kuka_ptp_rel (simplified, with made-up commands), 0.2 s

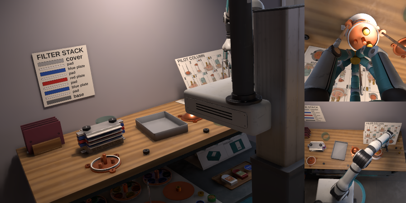R joints 40 39 82 0 59 -89, 537 -398 211, 0 0 -100, 66 75 0, 16, tips 0 -15 145, 15 -5 145, 9 13 145, -10 13 145, -15 -5 145. Torso joints 741. Base. Camera -559 731 515, 84 -47 -28, -51 -85 -12

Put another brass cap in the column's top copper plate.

PTP_REL {A1 -0.01, A2 2.99, A3 0.80, A4 0.01, A5 -3.81, A6 0.01}
GRIP(1.3)
